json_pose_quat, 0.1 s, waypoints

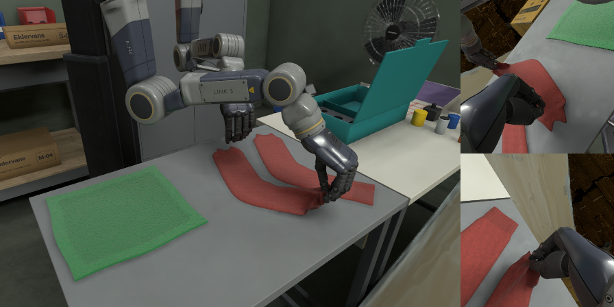R 567 -270 875, 0 0 -100, 99 -15 0, 0, tips 15 40 125, 22 51 126, 3 48 126, -13 47 122, -28 49 109. L 312 -99 873, 0 0 -100, -47 88 0, 0, tips 14 -43 124, 22 -52 126, 4 -50 125, -13 -51 122, -28 -53 109. Base. Camera 502 -849 1262, -21 84 -49, 97 26 3
{"right": {"position": [0.567, -0.270, 0.875], "rotation": [0.001, -0.759, -0.651, 0.001], "gripper": 0.000, "thumb": [0.015, 0.040, 0.125], "index": [0.022, 0.051, 0.126], "middle": [0.003, 0.048, 0.126], "ring": [-0.013, 0.047, 0.122], "little": [-0.028, 0.049, 0.109]}, "left": {"position": [0.312, -0.099, 0.873], "rotation": [0.000, 0.245, -0.970, 0.002], "gripper": 0.000, "thumb": [0.014, -0.043, 0.124], "index": [0.022, -0.052, 0.126], "middle": [0.004, -0.050, 0.125], "ring": [-0.013, -0.051, 0.122], "little": [-0.028, -0.053, 0.109]}, "base": [0.000, 0.000, 0.000]}

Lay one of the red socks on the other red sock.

{"right": {"position": [0.566, -0.270, 0.876], "rotation": [0.003, -0.757, -0.654, 0.001], "thumb": [0.021, 0.083, 0.098], "index": [0.018, 0.024, 0.112], "middle": [0.006, 0.035, 0.118]}, "left": {"position": [0.314, -0.110, 0.860], "rotation": [0.000, 0.241, -0.971, 0.003], "gripper": 0.015, "thumb": [0.014, -0.027, 0.125], "index": [0.023, -0.068, 0.128], "middle": [0.004, -0.062, 0.126], "ring": [-0.013, -0.065, 0.123], "little": [-0.030, -0.066, 0.110]}}
